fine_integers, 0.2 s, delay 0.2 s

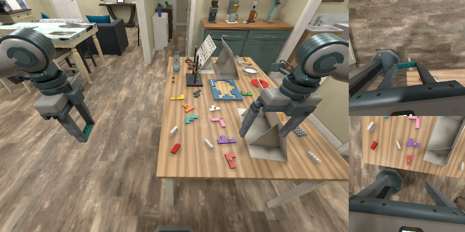R 427 -301 340, 0 1 -100, 0 -100 -1, 128. L 432 298 348, 0 0 -100, 100 8 0, 63. Base. Head 0 45. Camera 136 -1 711, 71 0 -71, 0 -100 0
42748,-30140,33968,-31361,1,-33,12800,43215,29817,34761,-21293,-23053,-8,6251,0,0,0,10,7814

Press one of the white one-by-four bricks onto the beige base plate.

43084,-29919,33607,-31366,274,-29,12800,43200,29899,34760,-21303,-23069,7,5236,-2,5,1,13,7815
